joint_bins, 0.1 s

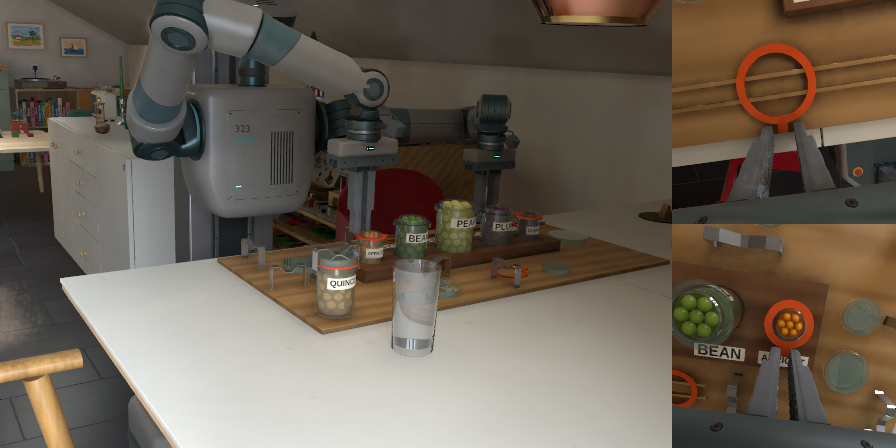R joints 125 11 -115 105 -58 67 79, 514 19 839, 0 0 -100, 0 -100 0, 11. L joints 119 95 -106 133 97 -101 -140, 346 489 777, 0 0 -100, 1 -100 0, 25. Torso joints 461. Base. Camera 1633 -708 1171, -83 50 -24, 51 86 3

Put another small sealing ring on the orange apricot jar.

128 128 128 128 128 128 128 43 128 128 128 128 128 128 128 0 128 128 128 128
